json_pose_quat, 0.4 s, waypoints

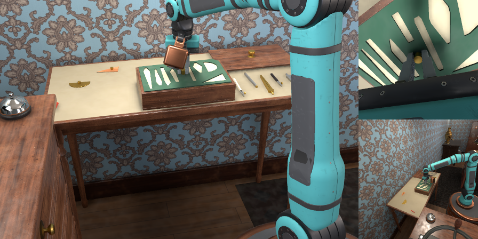R 700 4 85, 2 -2 -100, -56 -83 1, 16. Camera -411 651 688, 74 -42 -53, -50 -87 -2
{"arm": {"position": [0.700, 0.004, 0.085], "rotation": [0.008, 0.955, -0.296, 0.012], "gripper": 0.016}}

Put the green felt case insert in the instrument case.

{"arm": {"position": [0.700, 0.003, 0.070], "rotation": [0.000, 0.955, -0.296, 0.001], "gripper": 0.009}}
